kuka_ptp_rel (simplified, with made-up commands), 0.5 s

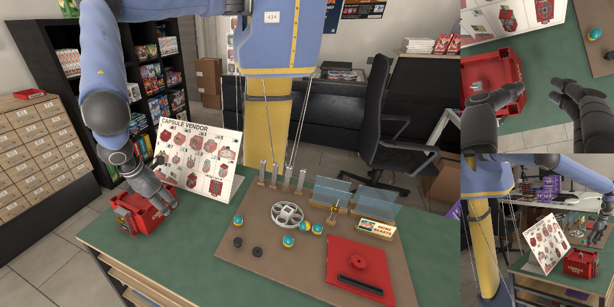R joints 88 45 -119 74 -71 22 69, 762 -456 147, -27 15 -95, 63 77 -6, 47, tips 0 -36 176, 15 34 178, -15 34 178. Torso joints 922. Base. Camera 1244 -209 650, -84 -4 -55, -3 100 -2

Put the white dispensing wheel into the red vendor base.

PTP_REL {A1 -1.35, A2 -2.85, A3 3.76, A4 14.48, A5 4.14, A6 -12.46, A7 17.19}
GRIP(47.7)
